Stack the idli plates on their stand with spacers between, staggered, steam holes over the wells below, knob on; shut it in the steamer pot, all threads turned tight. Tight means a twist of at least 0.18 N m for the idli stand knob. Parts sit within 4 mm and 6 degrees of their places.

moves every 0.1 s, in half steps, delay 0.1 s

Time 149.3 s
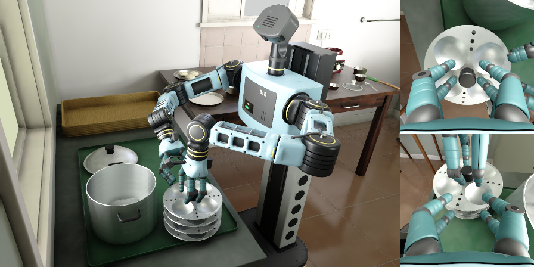C529 R490657456538557427411500454050t519467631i519533631m481533631r481467631e479633572 L498656435489599495460500592040t519528631i519472631m481472631r481527631e578605416

L510498502493360505500
L509498506493360505500
L507498506491358502500e460488515
L505498507491358502500
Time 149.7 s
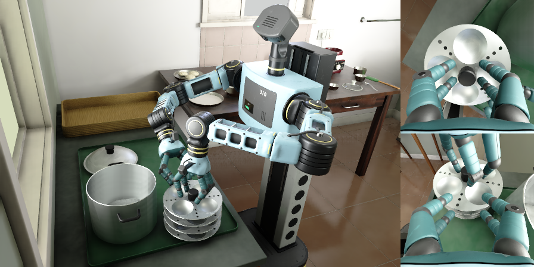C529 R490657456538557427411500454050t519467631i519533631m481533631r481467631e479633572 L500656435493599485408500540040t519528631i519472631m481472631r481528631e575604417

L502498509490358500500
L500498508490366498500
L498498508493378496500
L499498506495406497500
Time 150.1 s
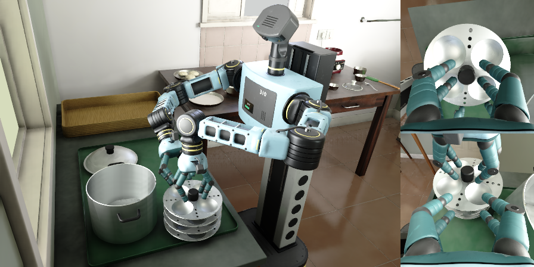C529 R490657456538557427411500454050t519467631i519533631m481533631r481467631e479633572 L500656435507598480406500466040t519528631i519472631m481472631r481528631e568603420

L499498504496442499500
hold
hold
hold
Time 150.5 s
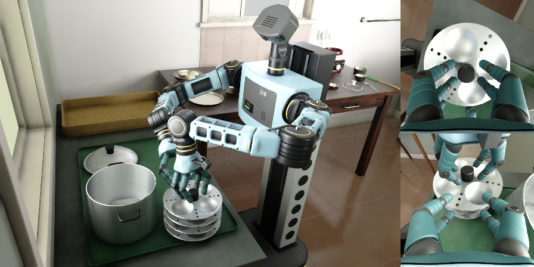C529 R490657456538557427411500454050t519467631i519533631m481533631r481467631e479633572 L500656436516597483427500431040t519528631i519472631m481472631r481528631e564603422

hold
hold
R502500500 Lt500495500i500505500m500505500r500495500
R502500498 L502496500500502498500
R503500497 Lt500495500r500495500
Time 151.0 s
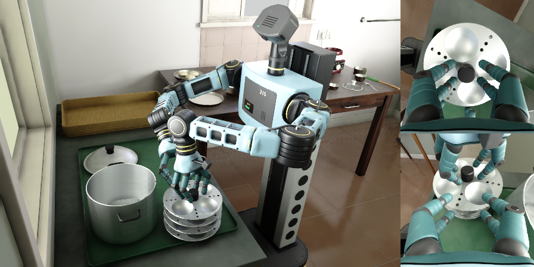C529 R490657456538557427411500454050t519467631i519533631m481533631r481467631e479633572 L500656436516597483428500431036t519526631i519474631m481474631r481526631e564603422

R503500497 Lt500495500i500505500m500504500r500495500
R503500497 Lt500495500i500505500m500504500r500495500
Lt500495500m500504500r500495500
R505498497 Lt500495500i500505500m500504500r500495500
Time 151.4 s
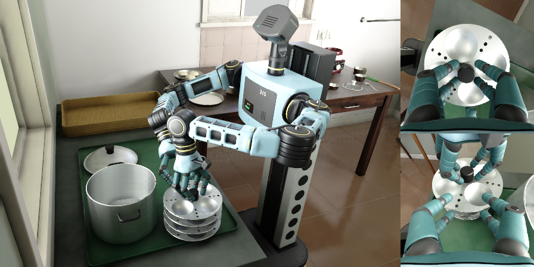C529 R490657455538557427411500454050t519467631i519533631m481533631r481467631e479633571 L500656436517597483427501431024t519519631i519479631m481479631r481520631e564603422

R505498497 Lt500495500i500505500m500504500r500495500
R505498497 Lt500495500m500504500r500495500
R503500497 Lt500495500i500505500m500504500r500495500
Lt500496500i500505500m500499500r500495500
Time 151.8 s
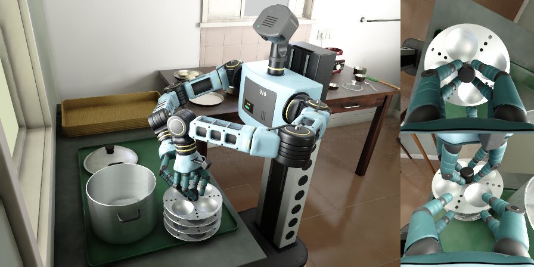C529 R491657455538557427411500454050t519467631i519533631m481533631r481467631e480633571 L500656436517597483427501431013t519513631i519484631m481482631r481515631e564603422

R503498497 Lt500497500r500499500
R501498496500498500500 Lt500497499i500504499m500506499r500495498
R499498496500496500500 L502500502t500491496i500513494m500516494r500485493
R499498496498494500500 L502502502t500489495i500517492m500519493r500482492
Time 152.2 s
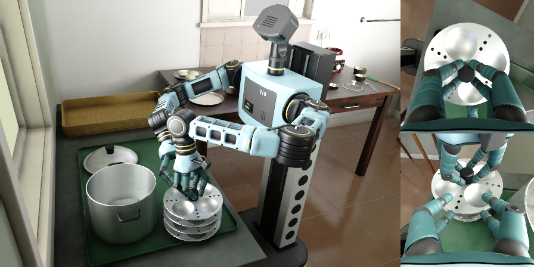C529 R491657454538558428411500454050t519467631i519533631m481533631r481467631e480633570 L500656436517597483427501431007t519510631i519487631m481484631r481513631e564603422

R499498496498494500500 L502506500t500491495i500514493m500514494r500485493
R501498496498494500500 L502508500t500493497i500512495r500486494
L502510500500504500500t499493496i500513494m500514494r500485493
Rm500500501 L502510500500530500500t499492496i500515493m500516493r500483492
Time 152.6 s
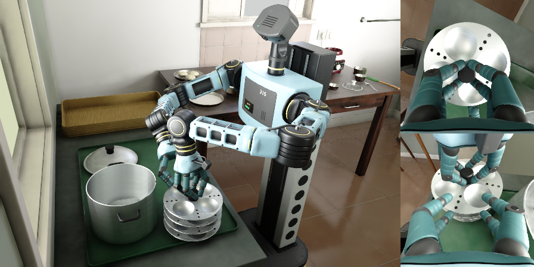C529 R490657454540557429413500451050t519467631i519533631m481533631r481466631e480633568 L500656436517597483428500431002t519508629i519490630m481487630r481511630e564603422

R503498497500498500500 L502508500500560500500t499490496i500517492m500518492r500481491
Rr500502500 L502508500500596500500t499490495i500518491m500519491r500480490
Rm500499500 L502508500500622500500e532498485
L502508500498638500500e546498480
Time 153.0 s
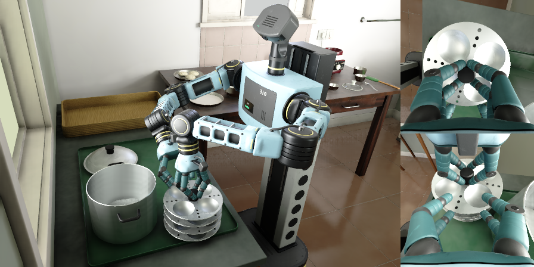C529 R490657454541557429413500450050t519467631i519533631m481534632r481466631e480633568 L500656436510597479410500457000t519506629i519490630m481487630r481510630e566603421

R505498497 L502508500498646500500e548500480
L502506498498646500500e556504478
R505498495r500502500 L502506498498644500500
L502506498500636502500
